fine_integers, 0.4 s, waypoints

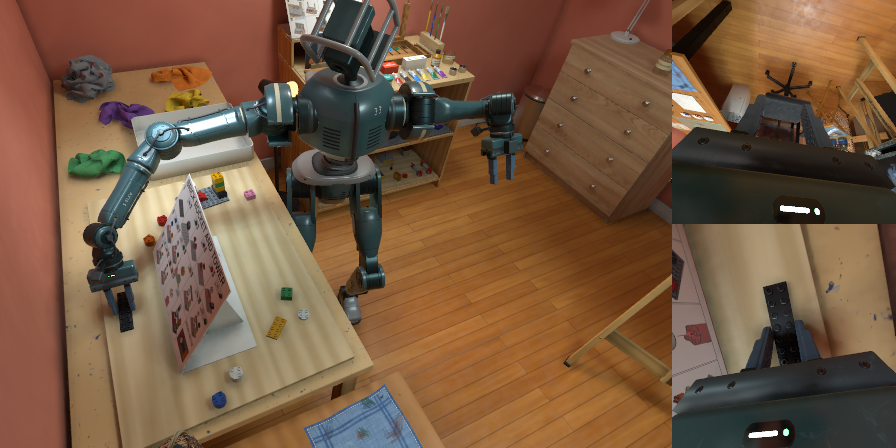R 442 -662 27, 43 10 -90, 22 -98 0, 31. L 304 413 283, 46 11 -88, -25 97 0, 50. Base. Camera 1172 -293 1037, -69 18 -71, 18 98 7
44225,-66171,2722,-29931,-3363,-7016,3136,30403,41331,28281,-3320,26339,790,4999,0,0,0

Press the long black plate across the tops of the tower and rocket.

43937,-66172,3721,-29974,-3243,-6999,42,30461,41252,28312,-3317,26345,804,4999,5,12,-2
